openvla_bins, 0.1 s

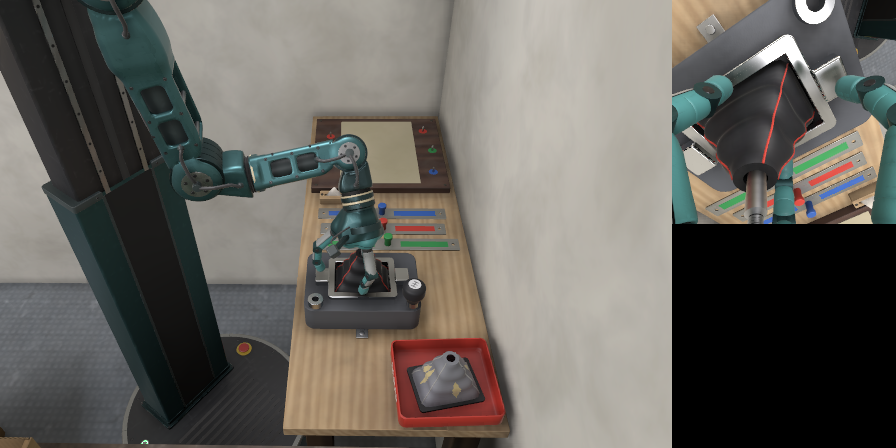R 26 87 1075, -13 73 67, -48 -64 60, 94, tips 0 -55 153, 48 28 153, -48 28 153. Base. Camera 883, -1 -74 -67

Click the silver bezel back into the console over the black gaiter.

128 130 130 128 128 128 162 128 128 128 128 128 128 128 128 128 128 128 128
